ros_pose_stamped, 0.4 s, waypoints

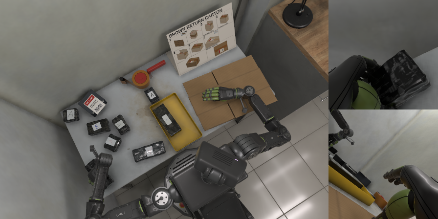R 372 -274 73, 45 70 -55, 13 56 82, 96, tips 15 -15 120, 21 106 124, 4 106 125, -13 107 122, -28 104 102. L 336 488 37, -1 0 -100, 18 -98 0, 64, tips 16 -4 125, 21 -83 125, 4 -83 125, -13 -83 122, -27 -86 110. Base. Camera 52 121 1482, 27 -9 -96, -51 -86 -6
right_pose: {position: {x: 0.3716, y: -0.2739, z: 0.0730}, orientation: {x: 0.165, y: 0.866, z: 0.438, w: 0.175}}
right_gripper: {position: 0.0960}
right_thumb: {thumb_x: 0.0153, thumb_y: -0.0149, thumb_z: 0.1203}
right_index: {index_x: 0.0211, index_y: 0.1057, index_z: 0.1242}
right_middle: {middle_x: 0.0040, middle_y: 0.1063, middle_z: 0.1253}
right_ring: {ring_x: -0.0125, ring_y: 0.1067, ring_z: 0.1216}
right_little: {little_x: -0.0281, little_y: 0.1044, little_z: 0.1022}
left_pose: {position: {x: 0.3357, y: 0.4879, z: 0.0370}, orientation: {x: 0.996, y: 0.091, z: -0.003, w: 0.002}}
left_gripper: {position: 0.0641}
left_thumb: {thumb_x: 0.0161, thumb_y: -0.0042, thumb_z: 0.1251}
left_index: {index_x: 0.0209, index_y: -0.0835, index_z: 0.1254}
left_middle: {middle_x: 0.0040, middle_y: -0.0832, middle_z: 0.1252}
left_ring: {ring_x: -0.0126, ring_y: -0.0828, ring_z: 0.1216}
left_little: {little_x: -0.0275, little_y: -0.0858, little_z: 0.1095}
base: {forward: 0.0000, left: 0.0000, turn_left: 0.000}

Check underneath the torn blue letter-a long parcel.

right_pose: {position: {x: 0.3716, y: -0.2738, z: 0.0722}, orientation: {x: 0.165, y: 0.865, z: 0.441, w: 0.176}}
right_thumb: {thumb_x: 0.0168, thumb_y: -0.0160, thumb_z: 0.1197}
left_pose: {position: {x: 0.3505, y: 0.4323, z: 0.1006}, orientation: {x: 0.994, y: 0.050, z: -0.010, w: 0.101}}
left_gripper: {position: 0.0496}
left_thumb: {thumb_x: 0.0166, thumb_y: -0.0371, thumb_z: 0.1213}
left_index: {index_x: 0.0207, index_y: -0.0623, index_z: 0.1224}
left_middle: {middle_x: 0.0042, middle_y: -0.0713, middle_z: 0.1231}
left_ring: {ring_x: -0.0124, ring_y: -0.0777, ring_z: 0.1207}
left_little: {little_x: -0.0276, little_y: -0.0855, little_z: 0.1095}
base: {forward: 0.0001, left: 0.0002, turn_left: 0.000}
